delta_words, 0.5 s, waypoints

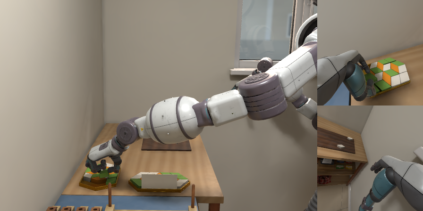R 502 380 2019, 0 100 0, -83 0 56, 119, tips 21 -14 152, 30 130 154, 6 130 155. L -201 515 1237, 1 93 38, 100 0 0, 12, tips 24 -35 133, 26 -79 136, 9 -55 79. Base. Camera 1384, 0 20 98, 100 -1 0

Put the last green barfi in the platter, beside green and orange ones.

R right 0 tipaway 0t500500500 L left 9 down 10 near 20 tipaway 0 close 12t501493497i501507496m500500500 B500500500
